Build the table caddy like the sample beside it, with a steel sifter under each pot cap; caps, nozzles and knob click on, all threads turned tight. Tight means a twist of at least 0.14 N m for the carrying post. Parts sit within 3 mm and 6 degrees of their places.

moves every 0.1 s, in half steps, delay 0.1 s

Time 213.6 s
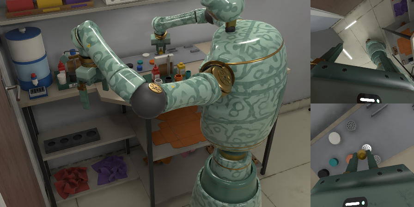C534 R502703690499594535600501500027e574641664 L447645473500600500539500592110e493614422

R539442406499520498500e524462504
R537442407499520498500
R538440409499520498500
R540444408499520498500
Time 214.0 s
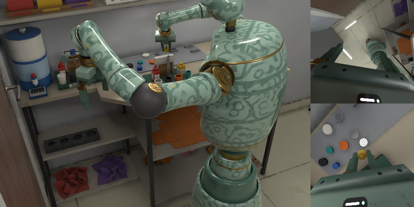C534 R511691671504594534599501486027e580634666 L447645473500600500539500592110e493614422

R540450405499520498500
R542466399499520498500
R542486397499522498500
R542514399499522498500
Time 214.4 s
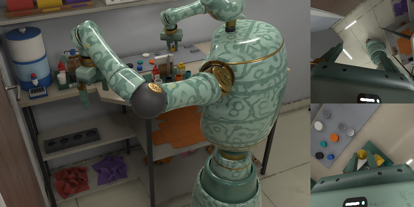C534 R519683650508594533596501473027e580627665 L447645473500600500539500592110e493614422

R538534409499520498500
R528542431499514498500
R517538459499508498500
R509524480
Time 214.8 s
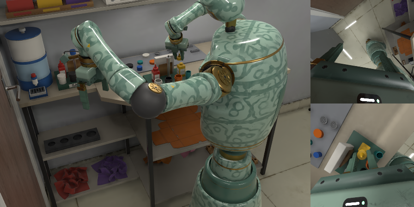C534 R526689634513594532592500461027e574624664 L447645473500600500539500592110e493614422

hold
hold
R502500499
R501500502502502499500
R504502510513502494500
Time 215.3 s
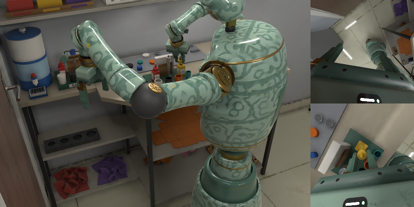C534 R527692633514594531592500460027e572625663 L447645473500600500539500592110e493614422

R506504517523500491500
R505506516528498488500
R505506511526498489500
R504508507
